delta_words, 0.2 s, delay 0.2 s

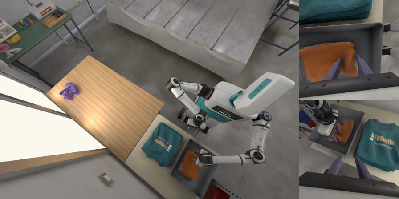R 336 1045 66, -4 90 -44, -93 12 34, 52. L 392 1190 -124, 0 100 0, 51 1 86, 58. Base. Camera 1241, -3 94 35, 100 3 0

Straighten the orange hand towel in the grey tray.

R right 0 L left 4 down 1 near 7 tipaway 0 close 33 B500500500
